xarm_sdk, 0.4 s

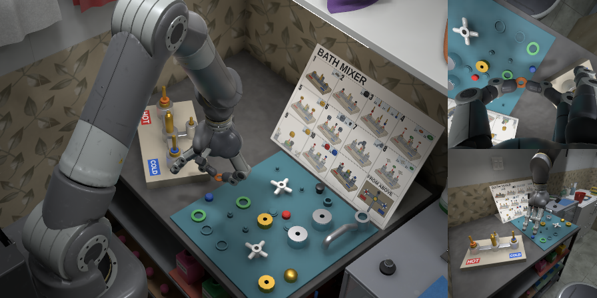R 520 139 123, 0 0 -100, -34 94 0, 15, tips 0 -22 158, 30 106 171, 0 16 160, -30 107 171. Base. Camera -219 -719 1343, 47 53 -71, 75 -66 0
arm.set_servo_cartesian([520.5, 139.2, 122.9, 179.9, 0.0, -159.9])
arm.set_gripper_position(82)
arm.move_thumb(0.0, -22.0, 157.7)
arm.move_index(30.3, 106.2, 170.8)
arm.move_middle(0.0, 15.9, 160.1)
arm.move_ring(-30.3, 106.6, 171.1)
base.move(0.0, 0.0, 0.0)

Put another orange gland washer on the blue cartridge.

arm.set_servo_cartesian([521.5, 243.2, 184.2, 179.9, -0.1, -159.3])
arm.set_gripper_position(1)
arm.move_thumb(0.0, -20.0, 156.5)
arm.move_index(30.3, 100.9, 172.9)
arm.move_middle(0.0, 11.7, 157.9)
arm.move_ring(-30.3, 111.6, 167.4)
